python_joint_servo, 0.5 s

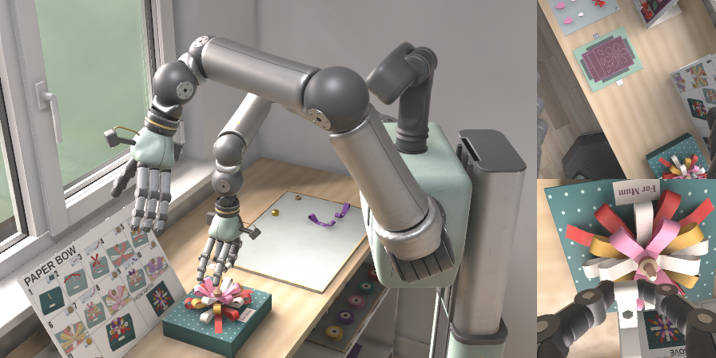R joints 107 44 -113 122 -71 3 106, 450 -190 167, 3 4 -100, 49 87 5, 10, tips 0 -15 145, 23 87 140, 0 12 146, -23 86 140. L joints 155 14 -132 86 -79 37 -94, 589 197 550, 37 23 -90, 52 -85 -1, 126, tips 0 76 145, 23 -74 147, 0 -74 147, -23 -74 147. Torso joints 729. Base. Camera 339 1317 1167, 0 -89 -45, -100 0 -1
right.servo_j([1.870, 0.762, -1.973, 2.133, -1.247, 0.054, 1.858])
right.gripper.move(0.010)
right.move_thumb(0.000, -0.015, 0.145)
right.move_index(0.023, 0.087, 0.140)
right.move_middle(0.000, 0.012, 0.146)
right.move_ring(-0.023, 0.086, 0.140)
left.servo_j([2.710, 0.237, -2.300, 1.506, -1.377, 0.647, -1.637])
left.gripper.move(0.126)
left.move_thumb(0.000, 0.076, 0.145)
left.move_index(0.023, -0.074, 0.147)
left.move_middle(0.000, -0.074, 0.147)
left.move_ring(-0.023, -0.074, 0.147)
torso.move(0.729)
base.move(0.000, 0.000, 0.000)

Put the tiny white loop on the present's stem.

right.servo_j([1.850, 0.665, -1.963, 2.140, -1.218, 0.041, 1.905])
right.gripper.move(0.000)
right.move_thumb(0.000, -0.012, 0.144)
right.move_index(0.023, 0.088, 0.140)
right.move_middle(0.000, 0.006, 0.144)
left.servo_j([2.710, 0.238, -2.300, 1.507, -1.377, 0.646, -1.637])
